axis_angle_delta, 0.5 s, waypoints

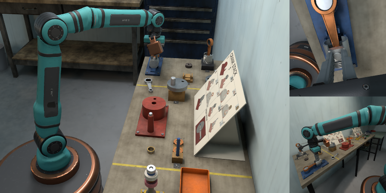R 650 294 78, 0 0 -100, 97 -25 1, 15. Camera 423 -1263 853, 9 83 -55, 99 -11 -1

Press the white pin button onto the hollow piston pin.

position: 0.0 0.0 0.2; gripper: 0.7
